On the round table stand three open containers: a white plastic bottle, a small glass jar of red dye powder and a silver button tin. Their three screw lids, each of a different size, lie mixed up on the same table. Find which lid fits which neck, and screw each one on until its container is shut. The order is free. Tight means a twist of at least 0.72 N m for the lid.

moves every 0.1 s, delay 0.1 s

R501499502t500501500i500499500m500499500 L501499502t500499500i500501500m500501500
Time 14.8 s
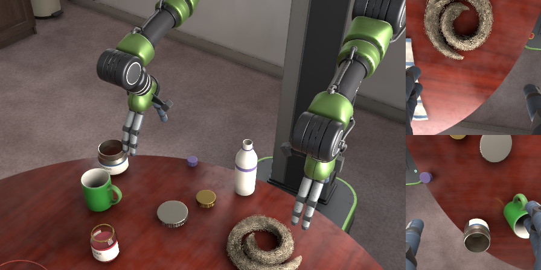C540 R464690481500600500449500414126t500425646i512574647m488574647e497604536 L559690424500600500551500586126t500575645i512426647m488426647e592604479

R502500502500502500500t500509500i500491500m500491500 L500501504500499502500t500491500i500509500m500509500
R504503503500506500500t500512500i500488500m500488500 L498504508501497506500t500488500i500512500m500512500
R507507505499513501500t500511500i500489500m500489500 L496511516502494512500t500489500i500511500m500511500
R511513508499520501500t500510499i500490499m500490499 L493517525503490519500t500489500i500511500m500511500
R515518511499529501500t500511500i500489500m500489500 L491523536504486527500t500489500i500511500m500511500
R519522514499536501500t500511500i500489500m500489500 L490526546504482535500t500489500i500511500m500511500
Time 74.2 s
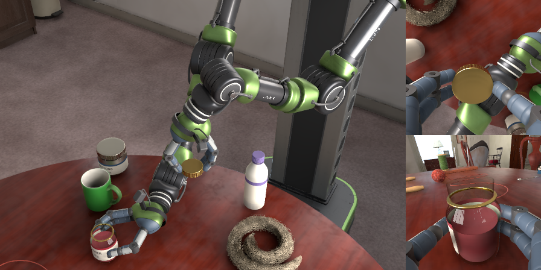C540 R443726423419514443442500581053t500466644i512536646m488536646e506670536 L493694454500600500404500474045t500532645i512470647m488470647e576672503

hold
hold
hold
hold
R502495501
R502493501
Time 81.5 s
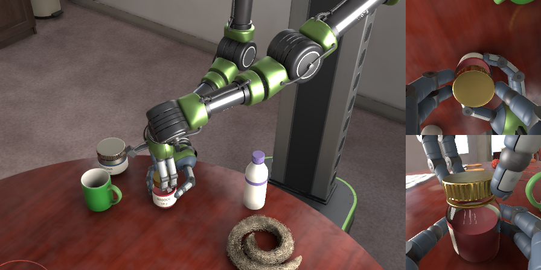C540 R475726465469515406405500532053t500466644i512536646m488536646e527693588 L473711463500600500456500590052t500536645i512467647m488467647e554641492

R503498500499510500500 L502498501500442500500t500504500
R502498499500511500500 L502498502500436501500t500501500
R502499499500511500500 L501499501500433501500
R502499499500511500500 L501499502500431501500
R502499500500511500500 L501499501500431501500
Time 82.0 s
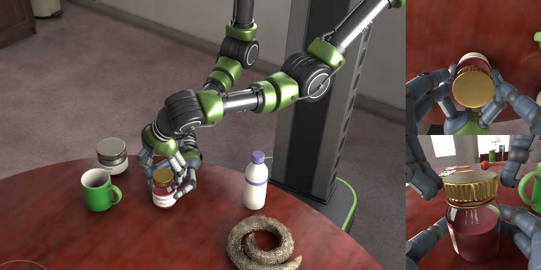C540 R475726464458514410409500542053t500466644i512536646m488536646e529693591 L474712463501600500409501541062t500540645i512462647m488462647e564661500

R502498500500510500500 L500498501500441502500t500492500i500508500m500508500
L500498501500461502500t500488500i500512500m500512500
Lt500495500i500503500m500503500
Lt500492499i500506499m500506499
R501499501500498501500 L501500501499509500500t500481494i500514496m500515496
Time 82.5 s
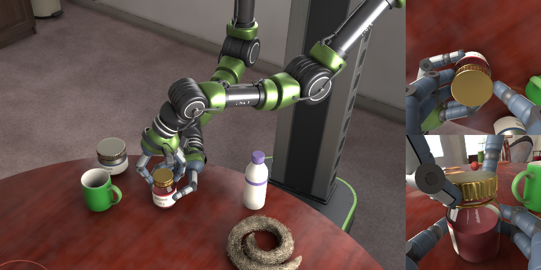C540 R475726464448514416415500553053t500466644i512536646m488536646e531693593 L474711463500600501404500473048t500533645i512468647m488467647e567667507

R501499501500493501500 L501500501500530500500t500470488i500525492m500526492
R500499502500489500500 L501499501500549500500t500471488i500525492m500526492
R499499502500486500500 L500499501500562500500t500471489i500527492m500529492
R499499502500485500500 L500498501500567501500
R499499502500484500500 L500498501500569501500i500526492m500528492
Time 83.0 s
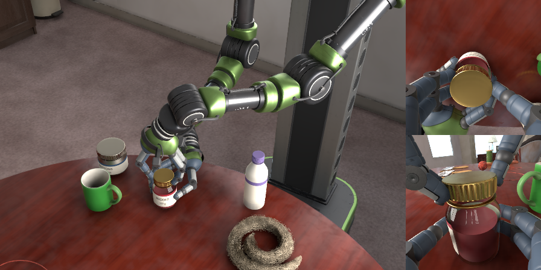C540 R475726465457514411410500543053t500466644i512536646m488536646e530693591 L474712464501600500402501519043t500529644i512470646m488469646e566665504

R499498502500485500500 L500498501501567501500t500472490m500527492
R499498502500486500500 L501498501501562501500
R499498502500488500500 L501498501501557501500t500477492i500521494m500523493
R500499502500491500500 L502498501501542501500t500490497i500509498m500510498
L502497501t500501500i500499500m500499500
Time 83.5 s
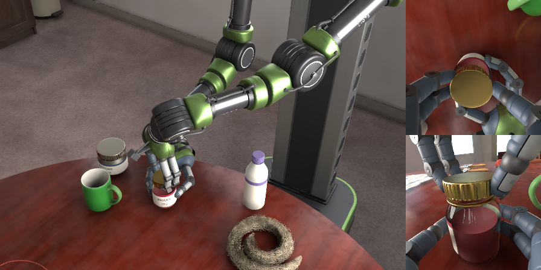C540 R475726465475514404403500525053t500466644i512536646m488536646e526693587 L473712464500600499448501585043t500529644i512470646m488469647e557649495

Lt500501500i500498500m500498500
Lt500502500i500497500m500497500
Lt500503500i500496500m500496500
Lt500507501i500493500m500493500
Lt500508501m500495500
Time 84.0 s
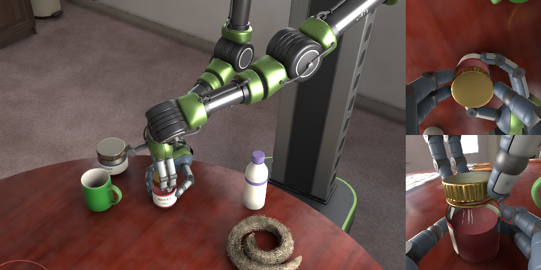C540 R475726465478514404403500522053t500466644i512536646m488536646e524693585 L473712464500600500462500592051t500534644i512466646m488465647e553640492

Lt500506501m500497500
Lt500502500
hold
L503498501
L503498502
hold
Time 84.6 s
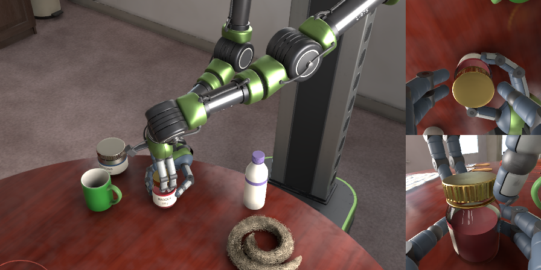C540 R475726465478514404403500522053t500466644i512536646m488536646e524693585 L473712464500600500461500592062t500540645i512461646m488461647e553640492

L503499502
hold
hold
hold
R502498500500504500500 L502499501500484500500
R502498499500509500500 L502499500500467500500
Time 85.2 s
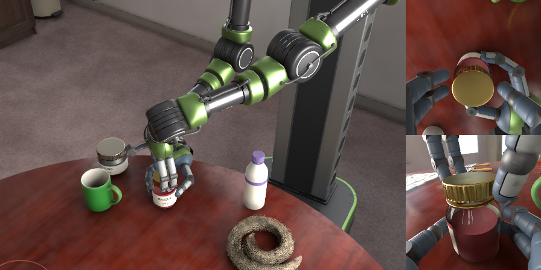C540 R475726465478514404403500522053t500466644i512536646m488536646e524693585 L473712464500600500461500592062t500540645i512461646m488461647e554641493

R503498499500514500500 L503499501500450500500
R504498499500516500500 L503498501500440500500
R504498499500518500500 L503498502500435501500
R504499500500518500500 L502499502500432501500
R503499499499519501500 L502499502500431501500
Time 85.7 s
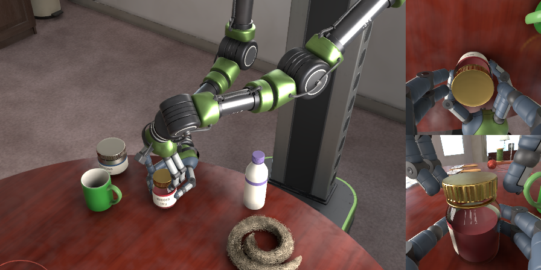C540 R475726464463514408407500538053t500466644i512536646m488536646e528693590 L474712464501600499417501555062t500540645i512461646m488461647e562658499

R503499499499519501500 L502499502500431501500t500499500i500501500m500501500
R502499499500516501500 L501498502500443502500t500491500i500509500m500509500
R502499500500510500500 L500498502500463502500t500488500i500512500m500512500
L500498501t500499500i500501500m500501500
Lt500492499i500506499m500506499
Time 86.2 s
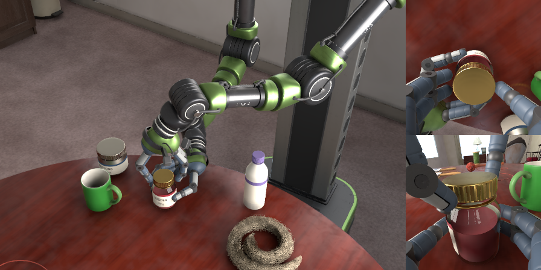C540 R475726464443514419418500557053t500466644i512536646m488536646e531693593 L474711464500600500403500478049t500533645i512467647m488467647e568668507

R501498501500498500500 L501500500499511500500t500479494i500515496m500514496
R501498501500495500500 L501500501500533500500t500468488i500525493m500524493
R501499501500493500500 L501499501500552500500i500524493
R500499501500492500500 L501499501500564500500t500469488i500527492m500526492
R499499501500491500500 L500499500500569501500
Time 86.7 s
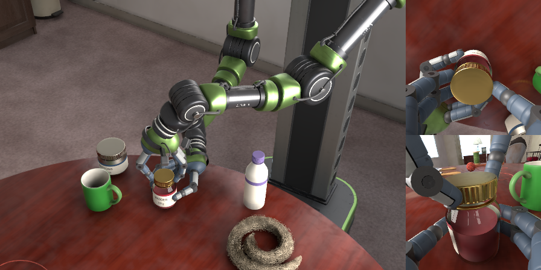C540 R475726464444514418417500556053t500466644i512536646m488536646e531693593 L474712464501600500401501489043t500529644i512469646m488470646e567666505

R499499501500491500500 L500499500501571501500t500470489m500525492
R500498502500492500500 L500498501501566501500t500471489
R501498502500493500500 L501498502502558501500
R501498502500494500500 L501497503502546501500
R501498501500495500500 L501497502502537501500
